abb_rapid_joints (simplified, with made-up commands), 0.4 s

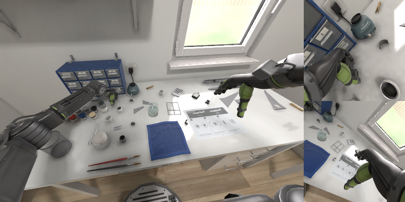R joints 71 88 -29 135 -87 95 -134, 328 -327 249, 0 0 -100, 100 0 0, 96, tips 15 -12 123, 21 106 124, 4 106 125, -13 107 122, -28 104 102. L joints 73 28 -74 63 58 -55 24, 674 166 2, 1 2 -100, -97 24 0, 21, tips 17 -22 106, 17 -72 108, 7 -43 74, -10 -41 66, -21 -39 60. Torso joints 275. Base. Camera 104 -14 500, 73 -11 -68, -15 -99 0
T_ROB_R: MoveAbsJ [70.8,88.4,-28.7,134.7,-87.3,94.6,-134.3], v10, fine, tool0;
T_ROB_R: g_MoveTo 96.0;
T_ROB_R: Set_thumb [14.9,-12.0,123.1];
T_ROB_R: Set_index [21.1,105.7,124.2];
T_ROB_R: Set_middle [3.9,106.3,125.3];
T_ROB_R: Set_ring [-12.5,106.7,121.6];
T_ROB_R: Set_little [-28.2,104.4,102.2];
T_ROB_L: MoveAbsJ [73.1,27.7,-74.4,63.3,58.3,-55.3,23.7], v10, fine, tool0;
T_ROB_L: g_MoveTo 21.1;
T_ROB_L: Set_thumb [16.9,-21.7,106.1];
T_ROB_L: Set_index [16.8,-72.3,107.8];
T_ROB_L: Set_middle [6.6,-43.4,73.8];
T_ROB_L: Set_ring [-9.7,-40.5,65.9];
T_ROB_L: Set_little [-21.2,-38.7,59.8];
Set_torso [275.4];
Set_base [0.0,0.0,0.0];

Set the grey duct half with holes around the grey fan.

T_ROB_L: MoveAbsJ [73.2,27.5,-74.3,62.7,58.5,-55.2,23.3], v10, fine, tool0;
T_ROB_L: g_MoveTo 13.9;
T_ROB_L: Set_thumb [16.9,-26.7,106.1];
T_ROB_L: Set_index [16.8,-67.1,107.6];
T_ROB_L: Set_middle [6.6,-43.4,73.9];
T_ROB_L: Set_ring [-9.7,-39.5,65.9];
T_ROB_L: Set_little [-21.4,-39.0,59.4];
Set_base [0.1,-0.1,0.0];
